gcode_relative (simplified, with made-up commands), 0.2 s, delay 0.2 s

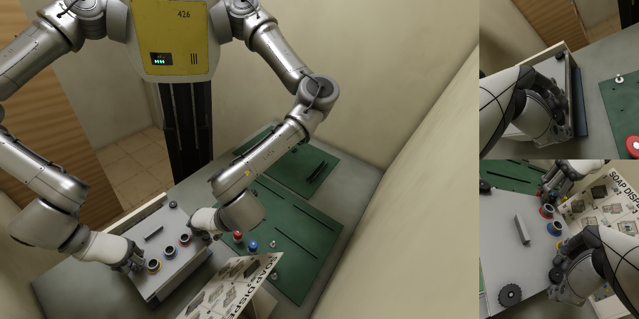R 626 -166 131, 1 -2 -100, 23 97 -2, 34, tips 15 26 134, 25 78 135, 6 75 135, -11 45 68. L 576 59 130, -1 2 -100, 53 85 1, 33, tips 15 -27 134, 30 -74 135, 7 -78 134, -11 -44 69. Base. Camera 924 48 752, -72 18 -67, 19 98 6

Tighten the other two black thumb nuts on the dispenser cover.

T1 G91 G1 X0.1 Y-0.4 Z-0.2 A0.1 B0.2 C14.8 S33.3
T1 M100 (index) 0.0 -1.1 0.0
T2 G91 G1 X-0.3 Y-0.4 Z-0.3 A-0.2 B0.2 C14.6 S33.4
T2 M100 (middle) -0.2 1.4 0.3
M100 (base) 0.2 -0.3 0.0
